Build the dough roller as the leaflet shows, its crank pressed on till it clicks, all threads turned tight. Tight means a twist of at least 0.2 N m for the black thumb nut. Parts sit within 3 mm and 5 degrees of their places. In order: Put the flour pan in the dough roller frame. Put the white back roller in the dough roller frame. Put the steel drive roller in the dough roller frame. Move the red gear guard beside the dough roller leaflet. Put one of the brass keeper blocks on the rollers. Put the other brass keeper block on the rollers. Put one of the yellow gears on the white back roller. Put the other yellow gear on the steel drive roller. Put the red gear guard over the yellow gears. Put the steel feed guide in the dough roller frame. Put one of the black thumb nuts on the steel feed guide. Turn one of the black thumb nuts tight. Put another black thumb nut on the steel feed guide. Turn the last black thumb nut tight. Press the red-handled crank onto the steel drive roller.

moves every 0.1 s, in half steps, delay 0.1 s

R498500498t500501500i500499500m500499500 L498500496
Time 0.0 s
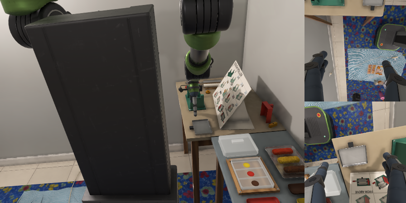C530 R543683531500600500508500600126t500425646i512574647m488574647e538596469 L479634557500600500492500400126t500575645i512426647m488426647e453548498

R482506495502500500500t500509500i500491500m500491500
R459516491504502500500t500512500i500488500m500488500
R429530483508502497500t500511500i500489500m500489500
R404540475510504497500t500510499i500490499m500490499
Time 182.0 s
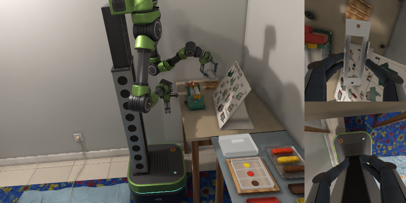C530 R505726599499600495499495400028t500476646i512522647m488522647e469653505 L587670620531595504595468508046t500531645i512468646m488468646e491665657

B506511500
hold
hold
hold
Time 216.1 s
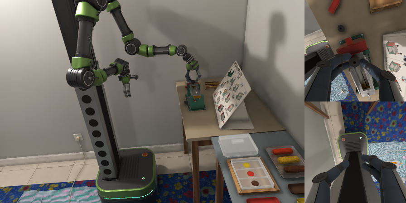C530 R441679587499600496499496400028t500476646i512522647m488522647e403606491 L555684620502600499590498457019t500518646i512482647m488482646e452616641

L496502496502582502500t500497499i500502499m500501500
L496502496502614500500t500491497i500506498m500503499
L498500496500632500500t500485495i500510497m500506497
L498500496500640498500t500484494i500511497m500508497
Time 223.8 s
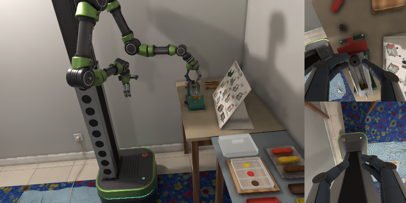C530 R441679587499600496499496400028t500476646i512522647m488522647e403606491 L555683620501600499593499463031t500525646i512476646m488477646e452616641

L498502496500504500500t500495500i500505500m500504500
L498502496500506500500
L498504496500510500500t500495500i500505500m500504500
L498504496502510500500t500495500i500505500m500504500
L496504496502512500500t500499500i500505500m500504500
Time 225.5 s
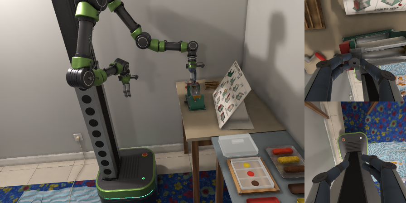C530 R441679587499600496499496400028t500476646i512522647m488522647e403606491 L555684619503600500464501407016t500517645i512483646m488484646e474607641

L492496499502644502500
L492496499502644502500
L492496499504642502500
L492494499504642502500
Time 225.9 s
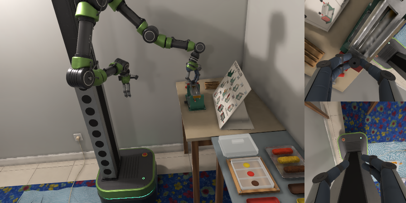C530 R441679587499600496499496400028t500476646i512522647m488522647e403606491 L554684620502600499409502459016t500517645i512484646m488484646e488596636

L492496499504642502500
L494496500504644500500
L496498498504644498500
L498498498504644498500
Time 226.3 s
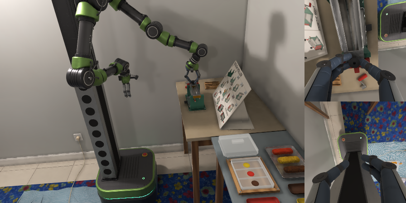C530 R441679587499600496499496400028t500476646i512522647m488522647e403606491 L554684620501600498406502534016t500517645i512484646m488484646e493590629

L500498498506644498500
L500498498506644498500
L500500496506644498500
L500500496506644496500
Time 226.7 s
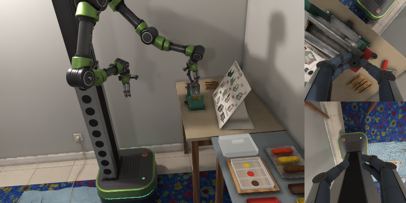C530 R441679587499600496499496400028t500476646i512522647m488522647e403606491 L555684620501600498457502590016t500517645i512484646m488484646e483599627

L500498496504644496500
L498498496504644496500
L498498494504644496500
L498500494504644496500
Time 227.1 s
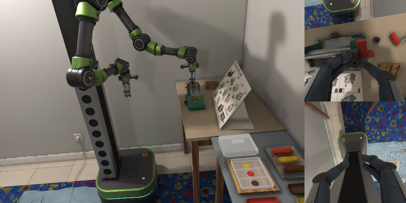C530 R441679587499600496499496400028t500476646i512522647m488522647e403606491 L555684620500600498533502594016t500517645i512484646m488484646e468609630

L498500494504644496500
L498500494504640496500
L498500494502636496500
L498498494502606494500
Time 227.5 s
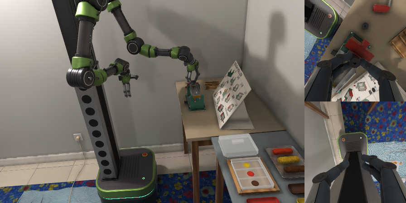C530 R441679587499600496498496400028t500476646i512522647m488522647e403606491 L555685620499600499590501543016t500518645i512485646m488485646e457614636

L500498496500566494500
hold
hold
L498498496500504498500
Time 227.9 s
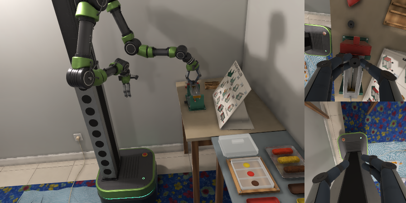C530 R441679587499600496498496400028t500476646i512522647m488522647e403606491 L555684620501600500600499499016t500518645i512484646m488485646e452616639

hold
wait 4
L496498494
hold
hold
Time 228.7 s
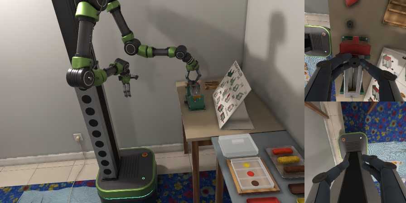C530 R441679587499600496499496400028t500476646i512522647m488522647e403606491 L555684620502600500600498497016t500517645i512484646m488484646e452616639

L496490494t500491497i500506498m500505498
L496482494500498502500t500497499i500502499m500502499
L496472494500486500500t500501500i500499500m500499500
L496466496500468500500t500502500i500498500m500497500
L496476496500432500500t500503500i500497500m500497500
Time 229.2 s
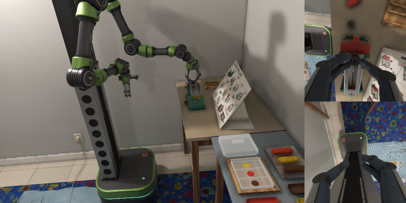C530 R441679587499600496499496400028t500476646i512522647m488522647e403606491 L555682620502600500600498500019t500519645i512482646m488483646e452616639

L496490498498398502500t500505500i500495500m500494500
L498498498498372502500t500504500i500495500
L500500498498360500500t500503500
L500500498500354500500m500498500
